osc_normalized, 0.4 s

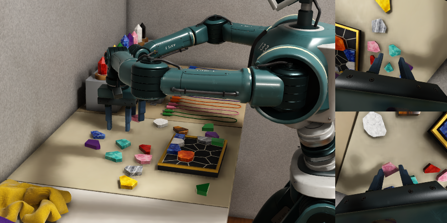R 538 -177 66, 1 0 -100, -78 62 0, 41. L 522 45 114, -1 -1 -100, 99 11 -1, 44. Base. Camera 17 1420 715, 24 -91 -35, -96 -26 3

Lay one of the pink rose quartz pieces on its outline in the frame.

[-0.413, 0.327, 0.042, 0.002, -0.005, 0.195, 0.36, 0.307, 0.287, -0.045, 0.001, -0.007, 0.025, 0.21, 0.000, 0.000, 0.000]
